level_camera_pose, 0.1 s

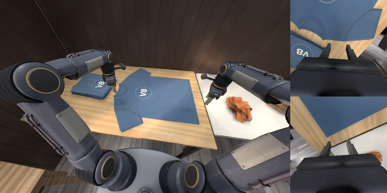R 394 483 378, 0 100 0, 50 0 86, 50. L -208 468 468, 0 100 0, 25 0 -97, 50. Base. Head 8 50. Camera 656, 0 77 64, 100 0 0
R599621344500600500550500586050 L448617367500600500525500403050 B500500500 E500500

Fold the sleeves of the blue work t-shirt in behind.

R598628347500600500539500592050 L445625369500600500513500401050 E499500
